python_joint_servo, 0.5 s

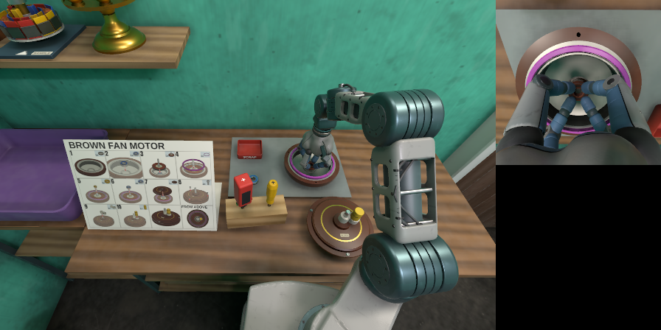R joints 33 -50 39 91 0 50 -38, 619 32 866, 0 0 -100, 59 81 0, 21, tips 0 -21 154, 21 0 154, 0 19 154, -19 0 154. Torso joints 590. Base. Head 9 51. Camera 16 176 1556, 62 10 -78, 16 -99 0
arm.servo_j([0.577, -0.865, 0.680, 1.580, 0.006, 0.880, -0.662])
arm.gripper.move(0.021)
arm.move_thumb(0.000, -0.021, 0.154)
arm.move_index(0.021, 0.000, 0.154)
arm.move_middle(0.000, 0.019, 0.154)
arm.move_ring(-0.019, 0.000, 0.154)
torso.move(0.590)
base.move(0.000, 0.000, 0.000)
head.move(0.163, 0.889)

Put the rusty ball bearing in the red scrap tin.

arm.servo_j([0.565, -0.852, 0.620, 1.564, 0.007, 0.958, -0.664])
arm.gripper.move(0.006)
arm.move_thumb(0.000, 0.012, 0.130)
arm.move_index(-0.027, 0.000, 0.110)
arm.move_middle(0.000, -0.028, 0.110)
arm.move_ring(0.028, 0.000, 0.110)
head.move(0.161, 0.888)
